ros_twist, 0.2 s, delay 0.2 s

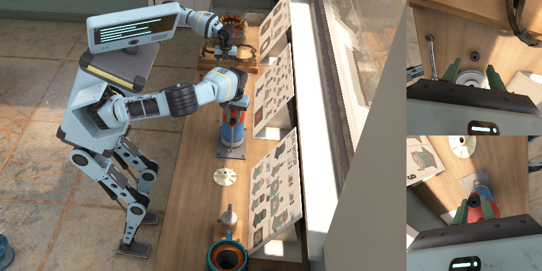R 522 -51 204, 0 1 -100, -99 16 0, 28. L 438 495 81, 0 0 -100, 100 3 0, 59. Base. Camera 581 -1389 1360, -10 72 -68, 99 13 0

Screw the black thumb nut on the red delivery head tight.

right_twist: {linear: {x: 0.004, y: 0.002, z: -0.001}, angular: {x: -0.01, y: -0.04, z: 2.11}}
right_gripper: {position: 0.043}
left_twist: {linear: {x: 0.000, y: 0.000, z: 0.000}, angular: {x: 0.00, y: 0.00, z: 0.00}}
left_gripper: {position: 0.059}
cmd_vel: {linear: {x: 0.000, y: 0.000}, angular: {z: 0.00}}
